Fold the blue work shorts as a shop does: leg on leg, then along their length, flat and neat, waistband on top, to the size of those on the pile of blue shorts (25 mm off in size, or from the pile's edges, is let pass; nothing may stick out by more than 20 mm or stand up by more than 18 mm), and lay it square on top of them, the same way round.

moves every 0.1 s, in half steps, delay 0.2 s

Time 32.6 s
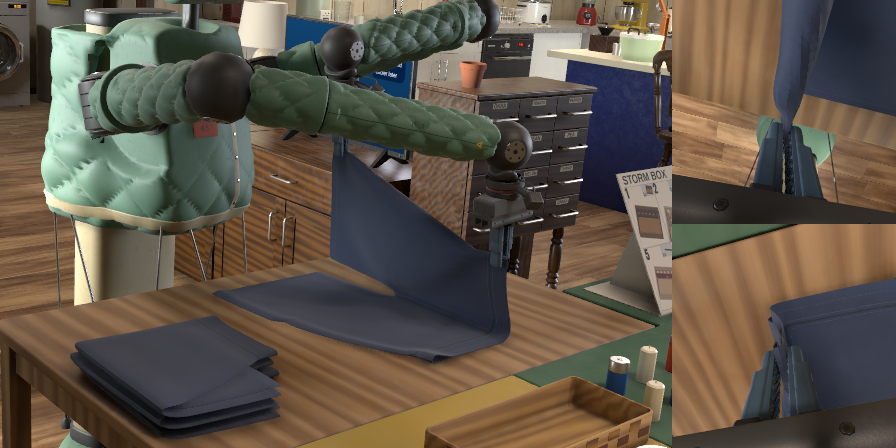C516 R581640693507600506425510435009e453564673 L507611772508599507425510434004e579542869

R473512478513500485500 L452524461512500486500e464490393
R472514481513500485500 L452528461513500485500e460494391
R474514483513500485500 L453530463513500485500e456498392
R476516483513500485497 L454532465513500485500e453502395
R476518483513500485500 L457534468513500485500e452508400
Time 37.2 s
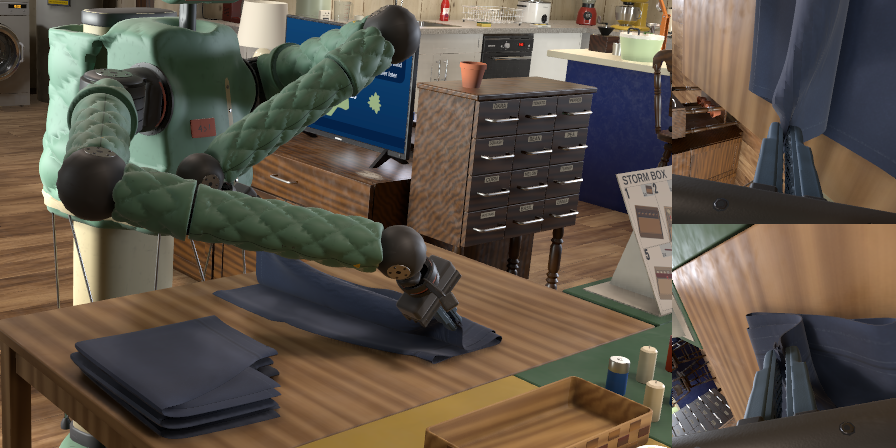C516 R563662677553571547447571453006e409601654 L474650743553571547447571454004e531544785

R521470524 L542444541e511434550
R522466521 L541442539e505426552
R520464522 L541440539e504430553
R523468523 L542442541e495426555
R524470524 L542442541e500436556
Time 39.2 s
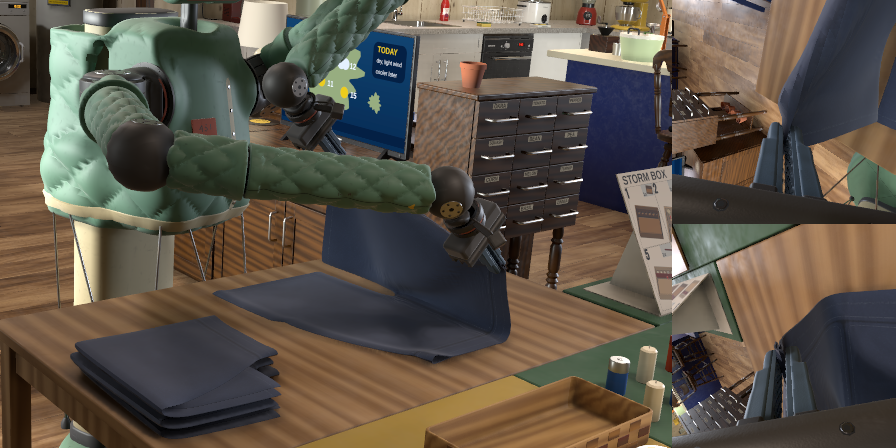C516 R581641693553571547447571453006e425590658 L508612772553570547447571454004e543506832

hold
hold
hold
hold
hold
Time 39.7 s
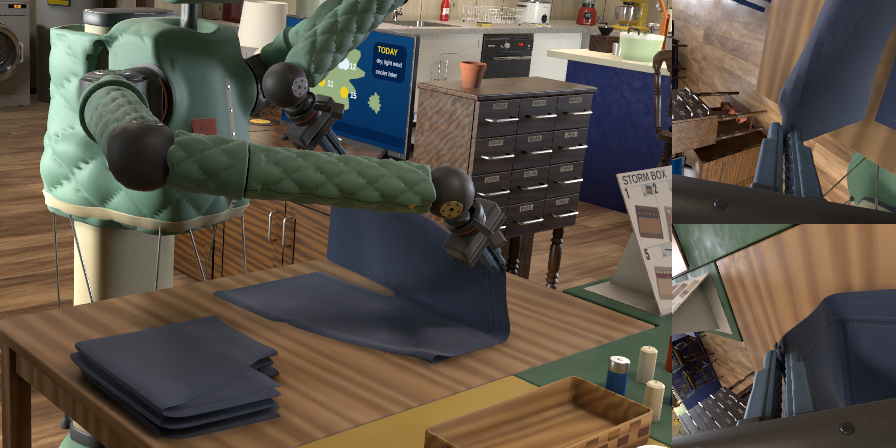C516 R581641693553571547447571453006e425590658 L508612772553570547447571454004e544506832

hold
hold
hold
hold
hold
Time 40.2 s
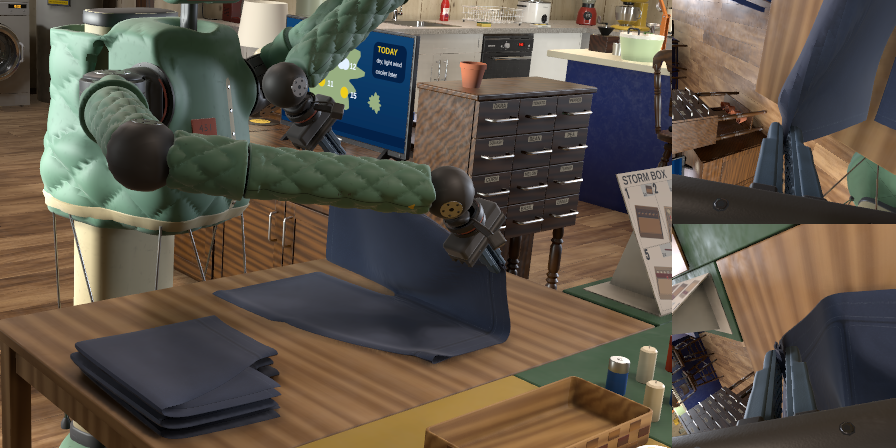C516 R581641693553571547447571453006e425590658 L508612772553570547447571454004e544506832

hold
hold
hold
hold
hold
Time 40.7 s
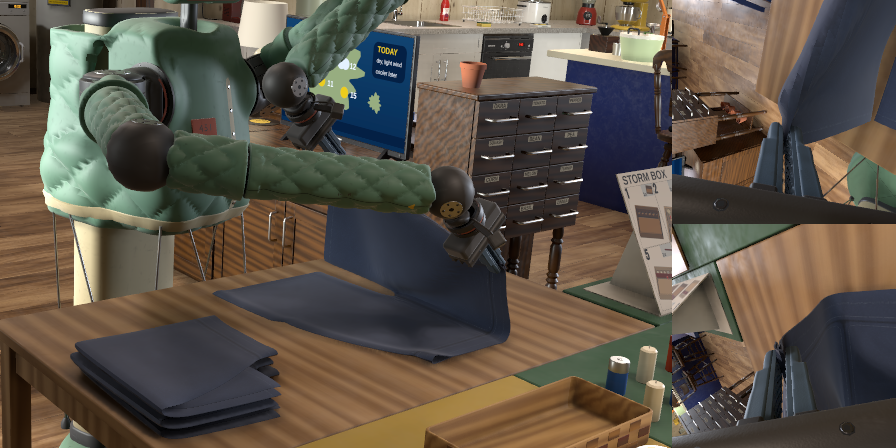C516 R581641693553571547447571453006e425590658 L508612772553570547447571454004e544506832

hold
hold
hold
hold
hold
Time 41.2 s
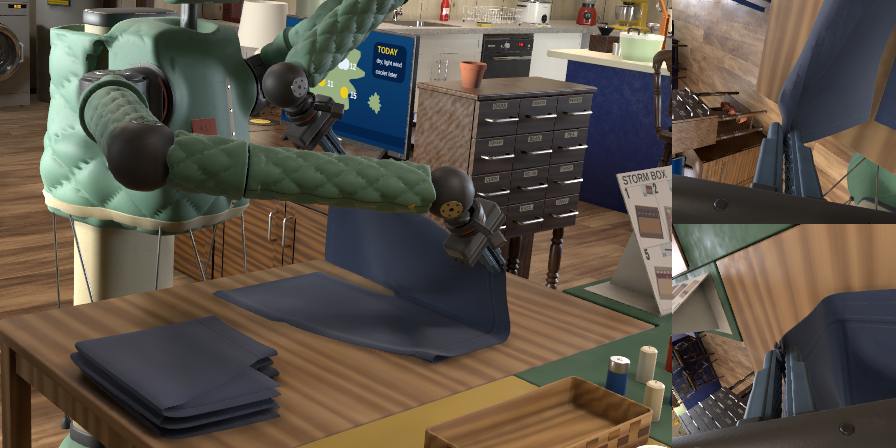C516 R581641693553571547447571453006e425590658 L508612772553570547447571454004e544506832

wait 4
R498498501 L496500501
R496500501 L492504496
R493502498 L487510493
R492504496 L485514491
R489506493 L481516489
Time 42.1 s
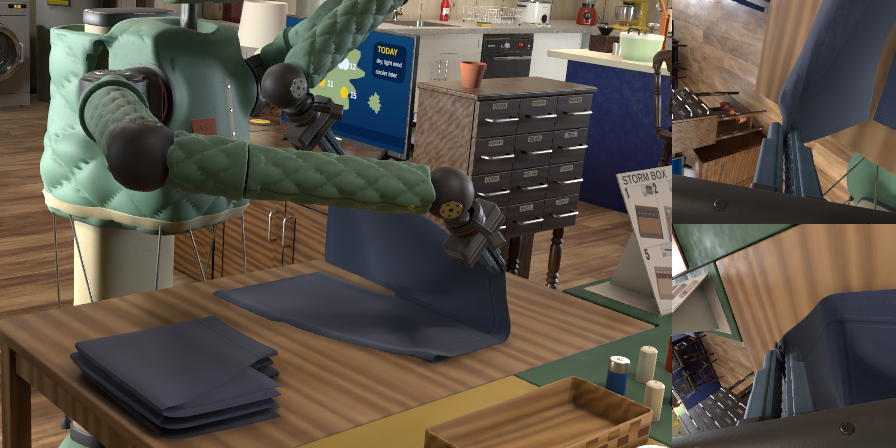C516 R580641693553571547447571453006e425591658 L507613771553570547447571454004e543507829

R489508493 L479520486e493520462
R487510493 L476524483e491522456
R485512491 L475528481e490526452
R484514490 L471532479e490532449
R484516490 L470536478e489534447
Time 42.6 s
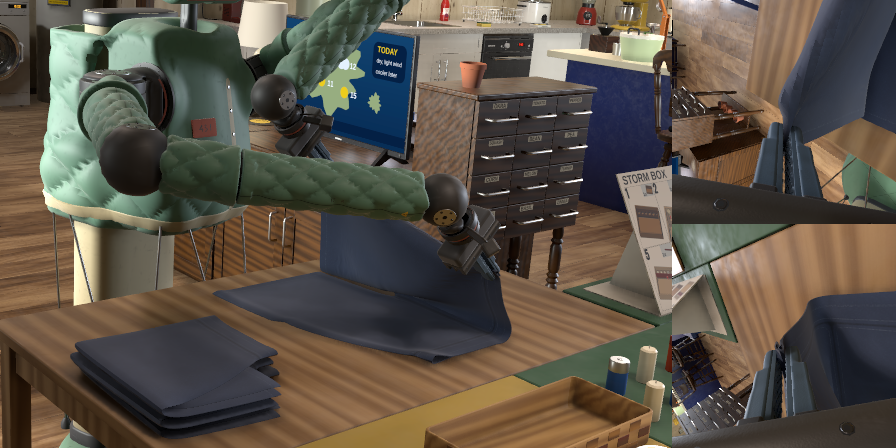C516 R578644690553571547447571453006e422592657 L502618768553570547447571454004e541510822

R484516490 L469536476e487536444
R484516490 L469536476e486536447
R484518490 L470536478e485536448
R483518488 L470536478e485538448
R483516488 L470538478e485540448
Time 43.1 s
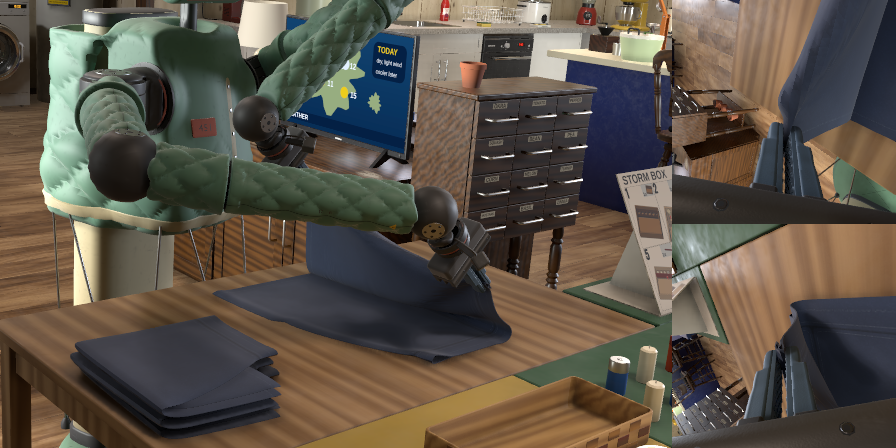C516 R574649687553571547447571453006e419595656 L494628761553570547447571454004e536516809

R484516490 L470538478e485540451
R484516490 L470536478e483540452
R484516490 L470538478e481540454
R484516490 L470536478e480540455
R484516490 L470536478e481542456
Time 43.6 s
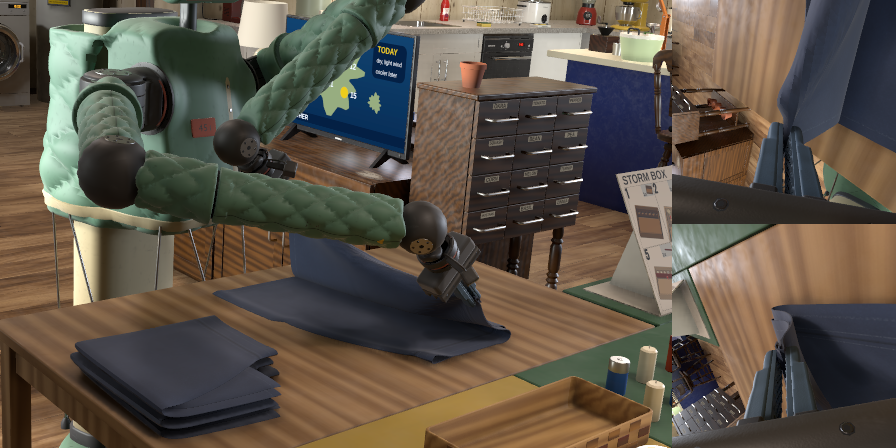C516 R569655683553571547447571453006e415598655 L486639754553570547447571454004e530524797

R484516490 L470536478e479542458
R483516488 L469538476e478544456
R483516488 L470538478e477544457
R483518488 L470538478e475544459
R484518490 L471536477e478544462
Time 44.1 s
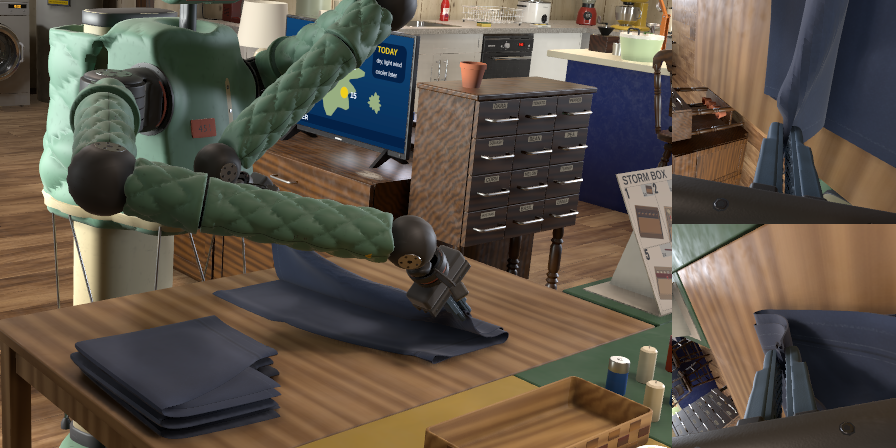C516 R565660679553571547447571453006e411600654 L479650747553570547447571454004e524533787

R484514490 L471536477e478548462
R484514490 L471534479e494564467
R485514491 L474532483e511578471
R489512493 L478528482e503564475
R491510495 L480524485e491548476
